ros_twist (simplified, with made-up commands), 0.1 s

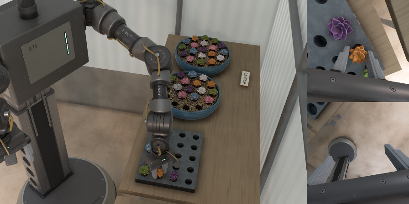R 482 -411 485, 0 0 -100, 0 -100 0, 110. L 587 86 52, 0 0 -100, -29 -96 0, 36. Base. Camera 1128 -640 1289, -45 57 -69, 77 64 2

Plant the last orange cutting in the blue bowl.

right_twist: {linear: {x: 0.000, y: 0.000, z: 0.000}, angular: {x: 0.00, y: 0.00, z: 0.00}}
right_gripper: {position: 0.110}
left_twist: {linear: {x: -0.005, y: 0.021, z: 0.100}, angular: {x: 0.02, y: 0.01, z: 0.00}}
left_gripper: {position: 0.033}
cmd_vel: {linear: {x: 0.000, y: 0.000}, angular: {z: 0.00}}
